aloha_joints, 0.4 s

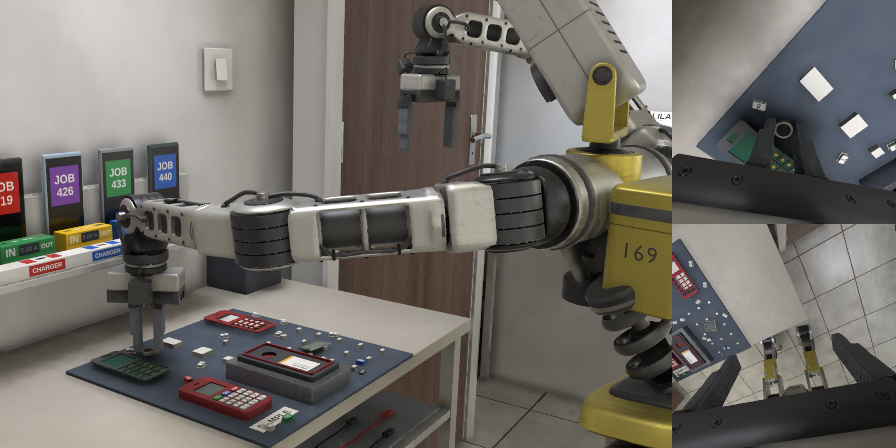R joints 134 17 -102 83 -49 97 -116, 401 -44 332, 0 0 -100, 0 -100 0, 110. L joints 79 51 -81 53 84 -86 -43, 538 451 29, 0 0 -100, -71 -71 0, 21. Torso joints 288. Base. Camera -486 1020 466, 71 -67 -20, -68 -73 2
[1.386, 0.891, -1.417, 0.933, 1.472, -1.508, -0.748, 0.19, 2.340, 0.300, -1.788, 1.444, -0.852, 1.701, -2.032, 1.00, 0.288, 0.000, 0.000, 0.000]

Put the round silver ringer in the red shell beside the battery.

[1.434, 1.057, -1.438, 1.285, 1.503, -1.562, -0.560, 0.17, 2.339, 0.300, -1.788, 1.446, -0.853, 1.700, -2.031, 1.00, 0.289, 0.000, 0.000, 0.000]
